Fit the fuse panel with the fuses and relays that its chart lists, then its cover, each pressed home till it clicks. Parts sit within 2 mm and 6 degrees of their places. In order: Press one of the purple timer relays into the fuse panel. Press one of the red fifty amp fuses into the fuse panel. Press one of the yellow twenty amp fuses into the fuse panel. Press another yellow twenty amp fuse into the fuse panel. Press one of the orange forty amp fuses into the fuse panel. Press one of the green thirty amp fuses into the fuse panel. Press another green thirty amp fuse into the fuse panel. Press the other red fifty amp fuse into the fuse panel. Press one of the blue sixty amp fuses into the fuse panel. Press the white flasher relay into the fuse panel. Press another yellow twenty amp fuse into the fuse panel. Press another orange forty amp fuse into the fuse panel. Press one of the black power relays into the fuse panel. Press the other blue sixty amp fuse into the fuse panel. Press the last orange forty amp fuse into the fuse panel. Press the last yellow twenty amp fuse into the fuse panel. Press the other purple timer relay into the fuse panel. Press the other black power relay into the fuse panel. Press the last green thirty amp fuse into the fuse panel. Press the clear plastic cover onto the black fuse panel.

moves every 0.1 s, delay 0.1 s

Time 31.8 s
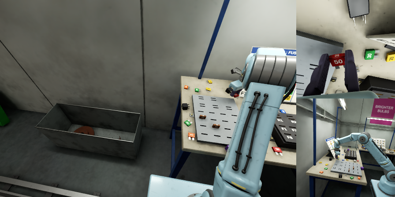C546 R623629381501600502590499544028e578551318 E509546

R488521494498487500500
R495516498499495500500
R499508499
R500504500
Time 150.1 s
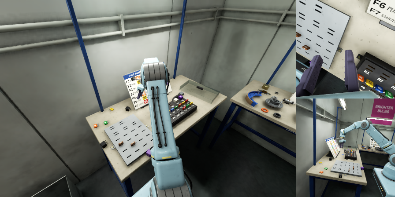C539 R483639427475594478525528593042e503565361 E462538

R465526519504491476500
R469527518505492479500
R474529516506492482500
R477530516507493483500
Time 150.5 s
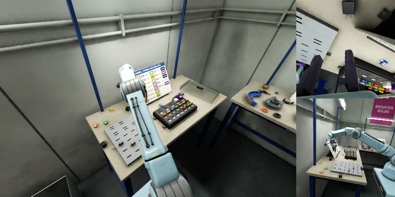C539 R467651435513597482519516597042e482587367 E462538

R479531513508494486500
R483535510507496489500
R491528506505498494500
R496519504502499498500
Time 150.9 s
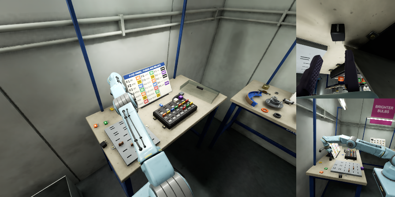C538 R457665441535593494513502599042e471611370 E462538

R499507501
hold
R500500500
hold
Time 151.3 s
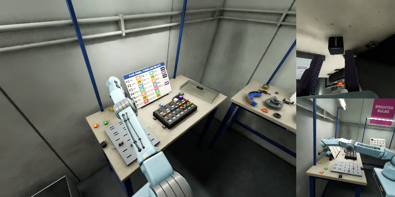C539 R456671441537593496512500599042e471616370 E462538

R500501500
R502505500500501499500
R503511501500503499500
R504516501
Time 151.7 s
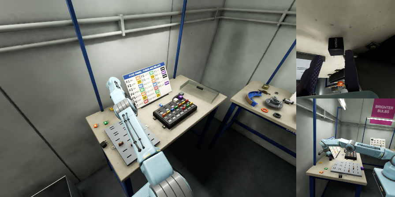C538 R457672442537593495513500599042e471616370 E462538

R504515500500501500500
R502510499
R501508500
hold
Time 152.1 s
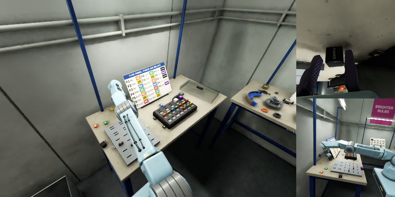C539 R458678442537593495515500599042e472620370 E462538

R500501500
hold
hold
R500500500500500500460
R500500500500500500460
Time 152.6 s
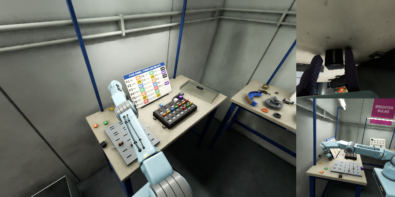C539 R458679442537593495515500599042e472621371 E462538

R500500500500500500460
hold
hold
hold
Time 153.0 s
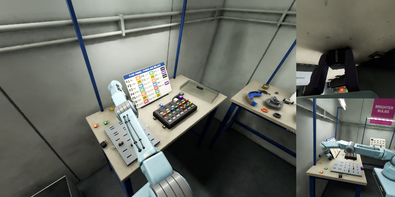C539 R458679442537593495515500599028e472621371 E462538

hold
R500495500
R500487500
R500473500
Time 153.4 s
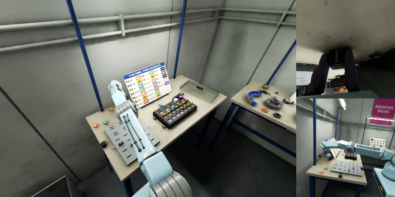C539 R458678442537593495515500599027e472620370 E462538

R501459500500501500500
R507446500500503501500
R515440499501504502500
R528443497497496501500
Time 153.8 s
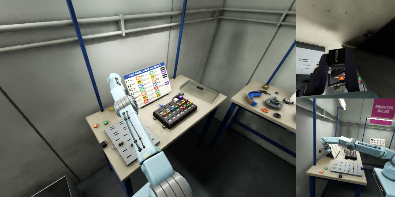C539 R459661442537593494517500599027e473610370 E462538

R538452495491484498500
R542465496486473495500
R541475497482464493500
R538483497480460492500
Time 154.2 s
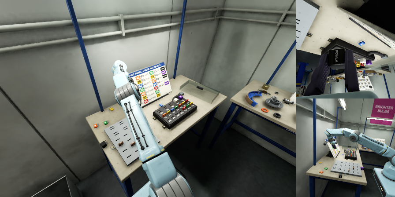C539 R474640440540591492495511599027e477590367 E462538

R537487498480459490500
R536490498479460488500e506479491
R537492498478461486500
R538494499476464484500
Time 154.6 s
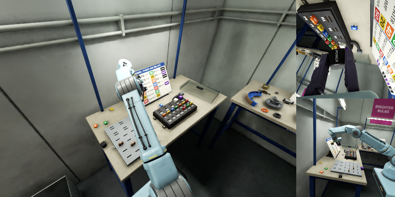C538 R491633439557582495445543572027e480580364 E462538

R538495498474466481500
R538497498472468479500
R538499498470471479500
R536501499468472480500
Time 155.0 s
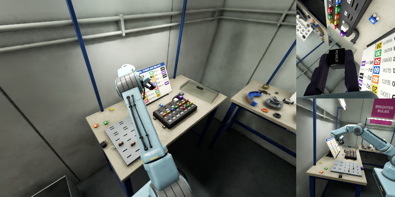C539 R508631438578563502437576515027e481575361 E462538

R533502499467472481500
R530504500467472482500
R528506501467471483500
R527508501467470484500e507488495
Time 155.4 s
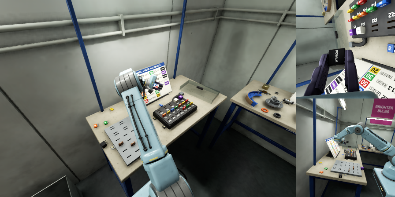C539 R523631438590542512468583453027e481573360 E462538

R525509501468469485500e510485494
R524512502469469485500
R523515502470468485500
R523521501471469486500
